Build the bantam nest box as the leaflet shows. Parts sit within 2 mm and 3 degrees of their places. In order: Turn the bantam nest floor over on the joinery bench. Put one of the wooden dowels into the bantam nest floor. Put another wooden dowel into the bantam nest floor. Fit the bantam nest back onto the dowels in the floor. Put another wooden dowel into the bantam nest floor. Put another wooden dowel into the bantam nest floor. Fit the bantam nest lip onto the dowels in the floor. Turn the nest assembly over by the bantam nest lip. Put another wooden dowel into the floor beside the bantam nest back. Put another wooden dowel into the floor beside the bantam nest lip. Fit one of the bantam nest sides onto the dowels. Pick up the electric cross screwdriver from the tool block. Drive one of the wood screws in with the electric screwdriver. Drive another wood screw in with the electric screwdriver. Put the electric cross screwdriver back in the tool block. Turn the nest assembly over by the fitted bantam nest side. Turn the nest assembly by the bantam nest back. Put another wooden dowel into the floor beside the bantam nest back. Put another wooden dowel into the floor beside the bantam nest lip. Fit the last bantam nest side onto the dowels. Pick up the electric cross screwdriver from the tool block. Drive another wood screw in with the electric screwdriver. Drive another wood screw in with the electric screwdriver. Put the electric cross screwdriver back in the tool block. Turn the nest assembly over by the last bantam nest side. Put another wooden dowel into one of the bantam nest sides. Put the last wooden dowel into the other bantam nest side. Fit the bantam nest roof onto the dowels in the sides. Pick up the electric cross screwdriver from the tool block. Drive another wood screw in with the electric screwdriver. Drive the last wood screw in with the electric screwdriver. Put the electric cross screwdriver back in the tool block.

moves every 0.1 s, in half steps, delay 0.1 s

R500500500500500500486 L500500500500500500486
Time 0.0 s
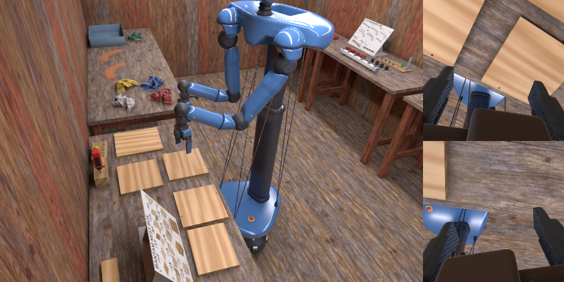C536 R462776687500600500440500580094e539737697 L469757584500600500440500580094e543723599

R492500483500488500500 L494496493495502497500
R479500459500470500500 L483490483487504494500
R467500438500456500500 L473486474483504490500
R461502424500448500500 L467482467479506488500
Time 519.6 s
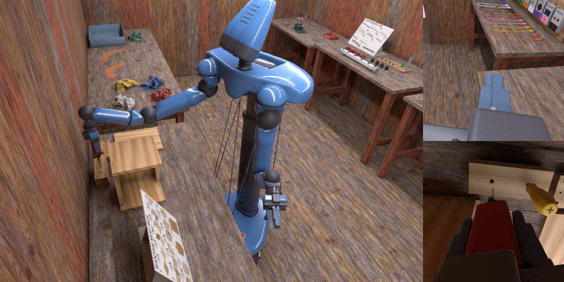C536 R350765588501600501442500581046e420727618 L573755455498527404400500502000e574792571

hold
R494510494
R487520490
R489522491500498500500
R496522495
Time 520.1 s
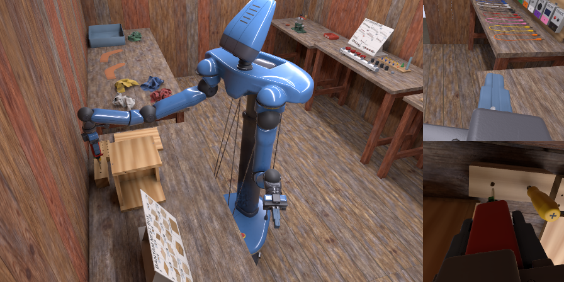C536 R348768587502600501442500581046e419724617 L573755455498527404400500502000e574792571

R499522497
R500522500
R502512501
hold
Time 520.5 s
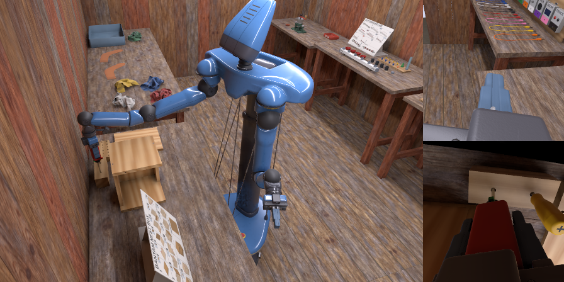C536 R347774586502600501441500581046e419725617 L573755455498527404400500502000e574792571

hold
R500518500
R500540500
R502548501
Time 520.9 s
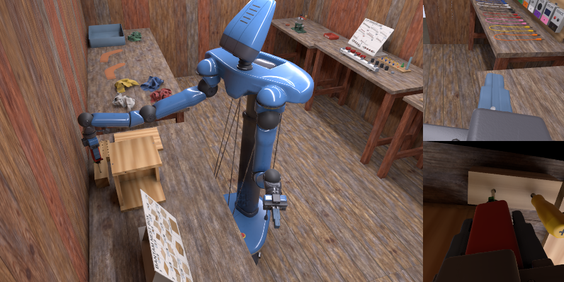C536 R347777586502600501441500581046e419726617 L573755455498527404400500502000e574792571

R500544500 L500500500
R500532500
R500520500500500500524
R502510501
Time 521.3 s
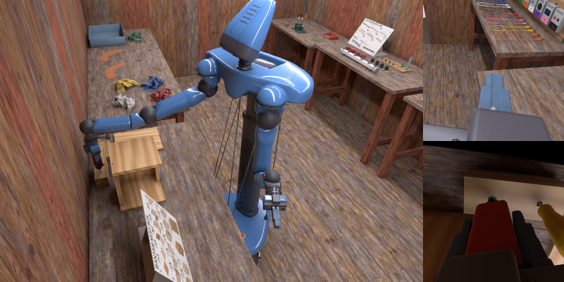C536 R347786586502600501441500581046e420726617 L573755455498527404400500502000e574792571

hold
hold
hold
R500500500
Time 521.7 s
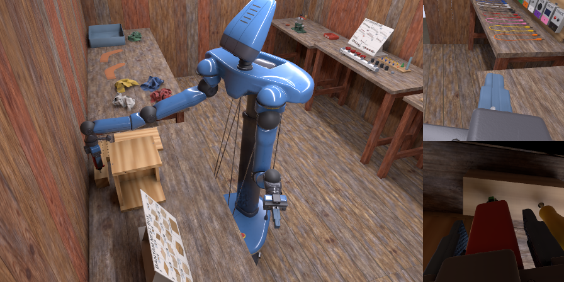C536 R347787586502600501441500581070e420727618 L573755455498527404400500502000e574792571

hold
hold
R500474500
R500448500
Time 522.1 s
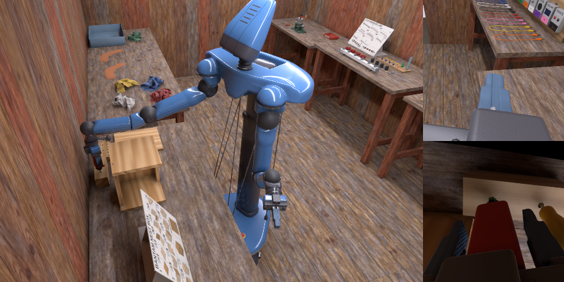C536 R348786586502600501441500581070e420727617 L573755455498527404400500502000e574792571

R500430500
R502422501
R502424501
R501434498502500501480
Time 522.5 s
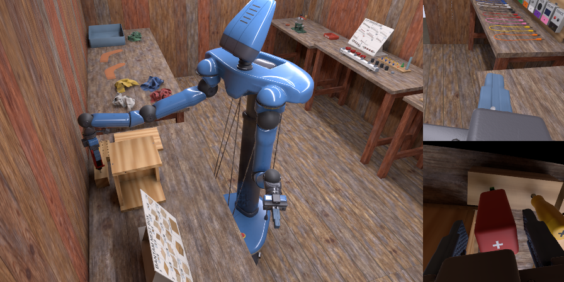C536 R347771586502600501441500581070e419723617 L573755455498527404400500502000e574792571

R502446492511498509500 L500500500
R507452481522494518500
R517458464533490527500
R529458449538488533500
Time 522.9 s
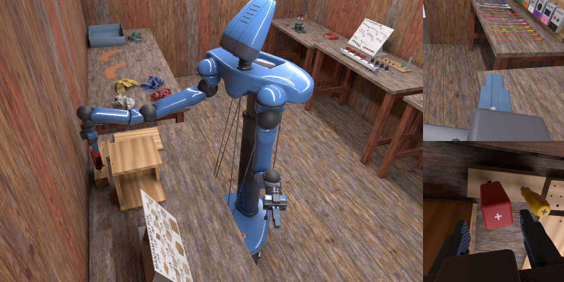C536 R348759583492599512440485578050e423724610 L573755455498527404400500502000e574792571

R538458441540488538500
R546454437540488541500
R553452436538486542500
R558450437538484542500
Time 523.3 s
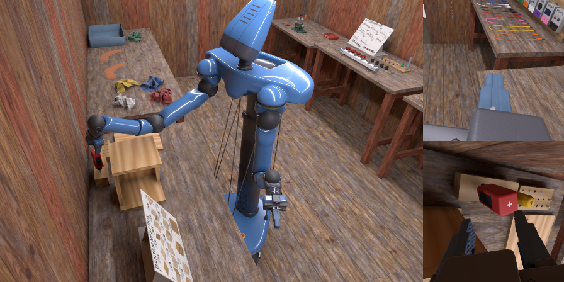C536 R356750572465587535442450565050e433731598 L573755454498527404400500502000e574792571

R563450440537484544500
R565448439534484544500
R567446440534484544500
R569446441534482544500
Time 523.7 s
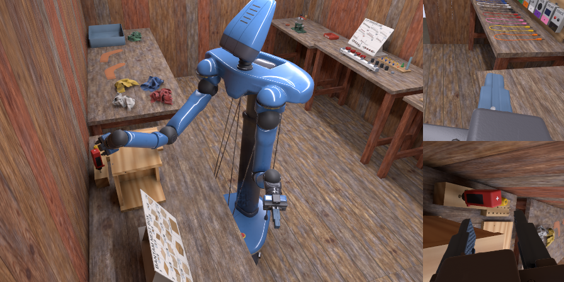C536 R372737556432554550460416537050e455742585 L573755455498527404400500502000e574792571

R568448446532482540500
R566452449530482539500
R557458457526484535500
R547466465521486527500
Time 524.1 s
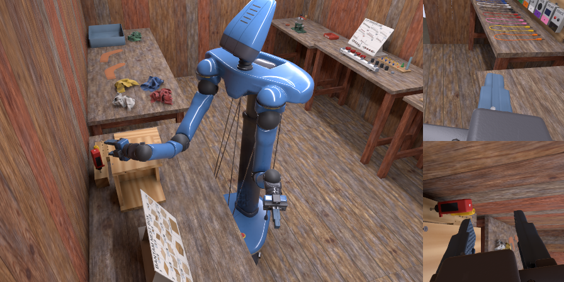C536 R387726544414519548485402512050e469750582 L573755455498527404400500502000e574792571

R536474473515490521500
R527482479511494516500
R513490489506496509500
hold
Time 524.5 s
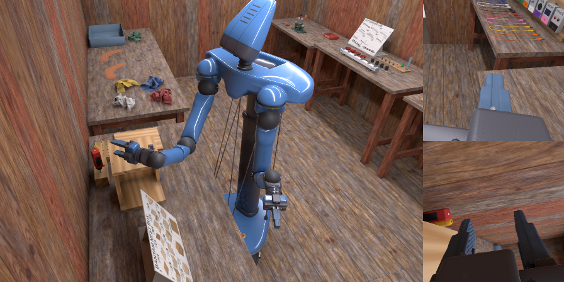C536 R394721539410502543499400501050e473752582 L573755455498527404400500502000e574792571

hold
R500500500
hold
B497501500
B491506500
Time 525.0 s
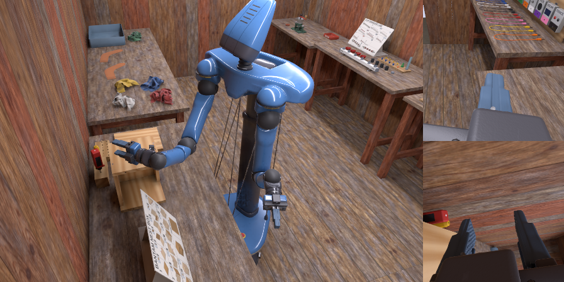C536 R395721538409500542500400501050e474753582 L573755455498527404400500502000e574792571

B483513500
B474520501
B468525501
B464528501
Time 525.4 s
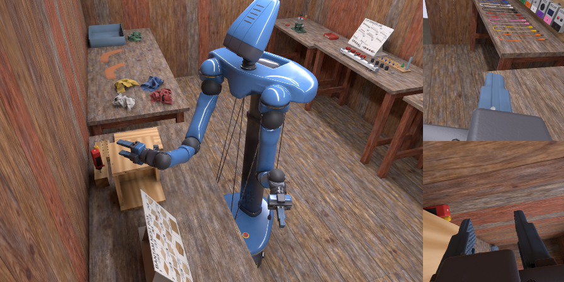C536 R405721539409501542499400501050e487753583 L583755456499527404400501501000e587792573

B463528501
R497500501 B464527501
B468525500
B473520500
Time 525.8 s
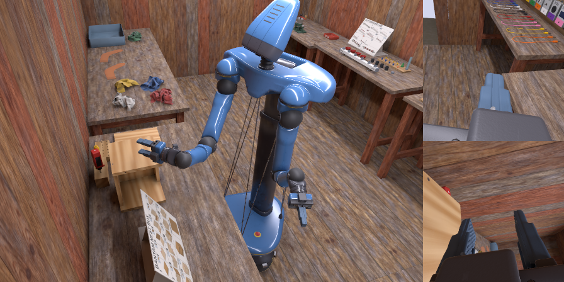C536 R427721541409500542500400501050e507753585 L606755458499527404400500501000e607792575

B481514501
B489508501
hold
hold
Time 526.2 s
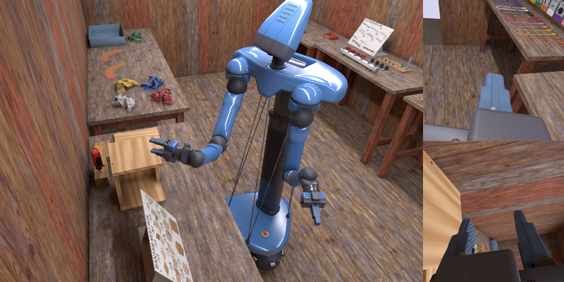C536 R437720542409500542500400501050e514753586 L616755459499527404400500501000e615792576

hold
hold
hold
hold
